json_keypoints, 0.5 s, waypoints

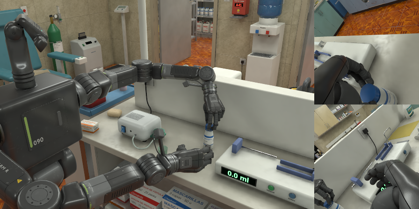R 464 296 186, -37 89 -27, 92 40 4, 68, tips 15 5 125, 21 89 125, 4 88 125, -13 88 122, -28 91 109. L 376 574 118, -2 -4 -100, -75 66 -1, 27, tips 12 -22 124, 24 -63 125, 6 -65 124, -10 -43 56, -22 -42 51. Camera 893 -465 750, -55 72 -42, 80 60 -3
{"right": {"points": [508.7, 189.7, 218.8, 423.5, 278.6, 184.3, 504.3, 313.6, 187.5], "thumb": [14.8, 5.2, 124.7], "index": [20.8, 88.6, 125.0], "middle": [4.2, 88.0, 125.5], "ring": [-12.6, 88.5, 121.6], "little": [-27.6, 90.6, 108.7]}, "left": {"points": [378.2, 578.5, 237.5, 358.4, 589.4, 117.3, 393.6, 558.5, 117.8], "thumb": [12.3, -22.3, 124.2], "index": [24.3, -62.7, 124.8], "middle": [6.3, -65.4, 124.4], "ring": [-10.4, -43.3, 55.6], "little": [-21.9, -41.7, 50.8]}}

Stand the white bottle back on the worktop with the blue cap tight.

{"right": {"points": [508.9, 189.7, 218.7, 423.7, 278.6, 184.2, 504.5, 313.6, 187.4], "thumb": [15.1, 5.4, 124.1], "index": [21.4, 88.8, 125.1], "middle": [4.2, 88.2, 125.5], "ring": [-12.6, 88.6, 121.6], "little": [-28.4, 90.5, 108.8]}, "left": {"points": [376.7, 578.2, 229.0, 362.7, 584.1, 109.0, 386.4, 563.4, 109.3], "thumb": [16.5, -51.3, 115.2], "index": [21.6, -48.8, 119.9], "middle": [6.3, -52.9, 118.9], "ring": [-10.6, -43.7, 55.4], "little": [-21.4, -41.2, 51.6]}}
